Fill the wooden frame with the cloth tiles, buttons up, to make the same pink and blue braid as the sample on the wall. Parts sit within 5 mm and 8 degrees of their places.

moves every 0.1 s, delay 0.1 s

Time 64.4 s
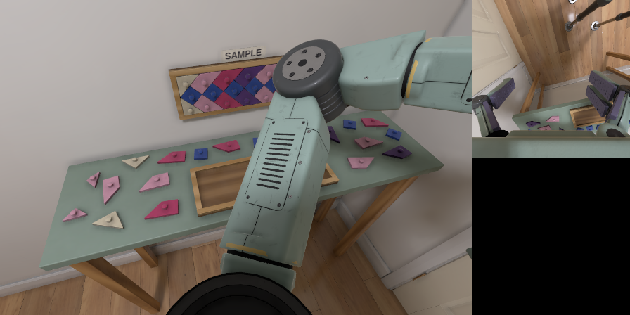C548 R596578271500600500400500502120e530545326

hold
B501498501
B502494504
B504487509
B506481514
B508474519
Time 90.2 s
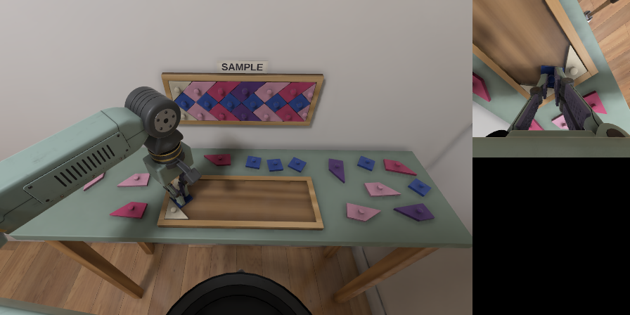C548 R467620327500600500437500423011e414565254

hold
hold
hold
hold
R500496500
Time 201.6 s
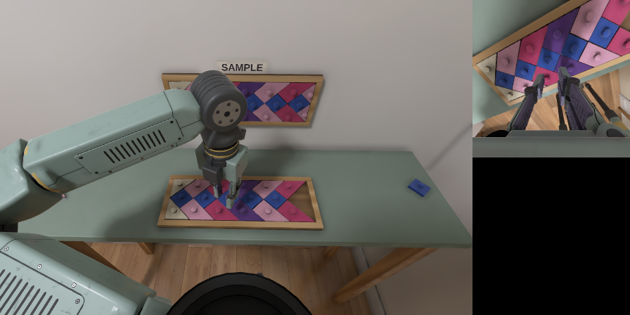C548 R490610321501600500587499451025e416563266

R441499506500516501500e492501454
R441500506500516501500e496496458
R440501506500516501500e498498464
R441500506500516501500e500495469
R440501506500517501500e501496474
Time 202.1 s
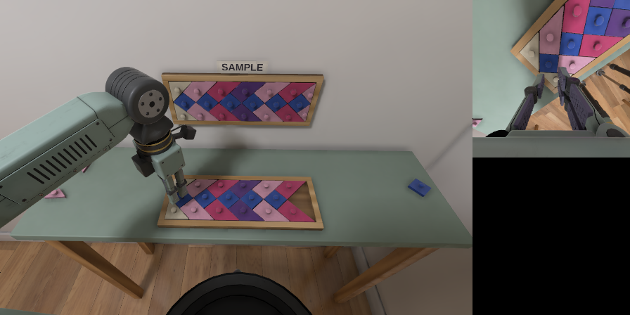C548 R459610323501600499570499429025e414563245

R440501507500516501500e501498481
R440501506500516501500
R441502506501516501500
R442503506501516501500e500502494
R442504506500516501500e502491497
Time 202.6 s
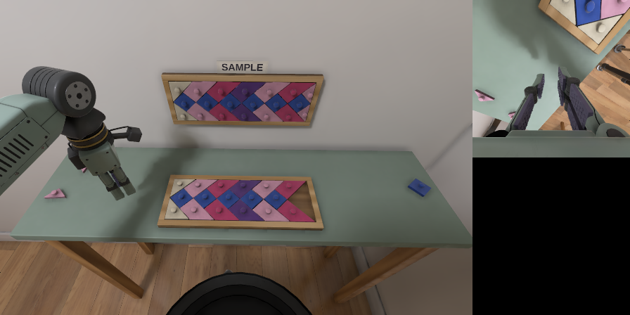C548 R429610326501600500547500412025e414564238

R442504507500516501500
R441504507500516501500
R441505507500516501500
R444507507501516501500
R452509506501514501500
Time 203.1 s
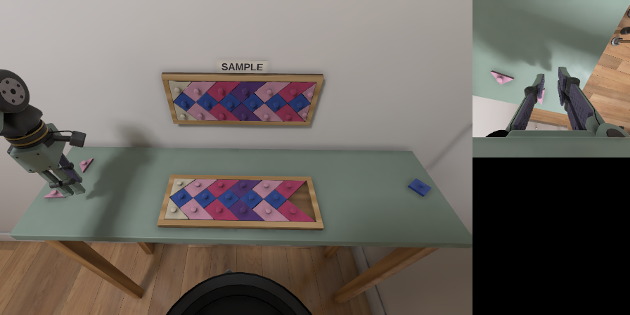C548 R398612329501600499521499402025e414565242

R462509505500510501500
R473510505500507501500
R486508504500504501500
hold
hold
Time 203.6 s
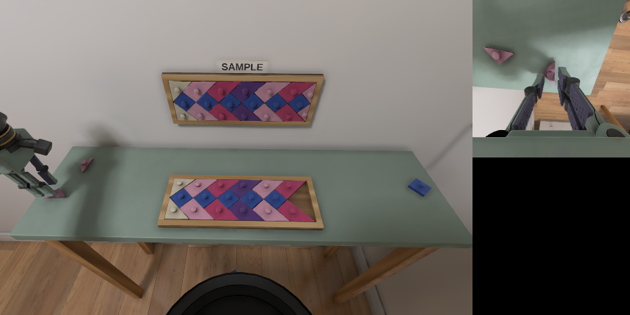C548 R383617330501600499507499400025e413567246

hold
R500500500
R500504500
R501509501
R501513501
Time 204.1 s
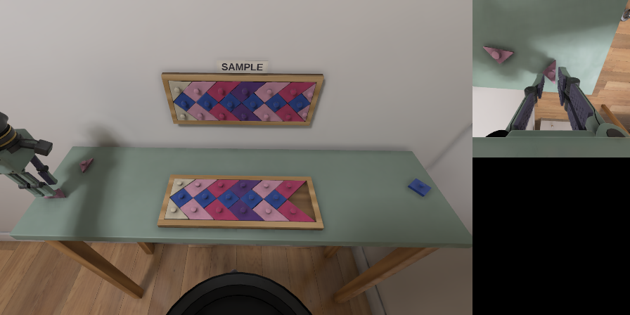C548 R383618330500600500507500400025e413568246

R501512500
R500508500501500500500
hold
R500501500
hold
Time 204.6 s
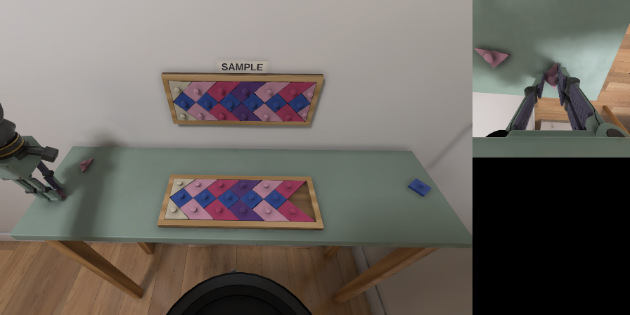C548 R383622330500600500507500400025e413570245

hold
R500500500500500500475
hold
hold
hold
hold
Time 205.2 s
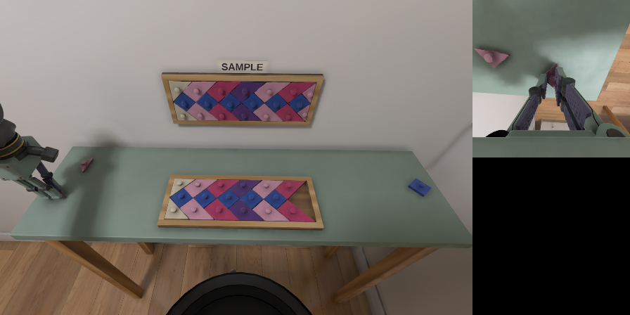C548 R383622330500600500507500400012e413570245

hold
hold
hold
R500496500
R500490500
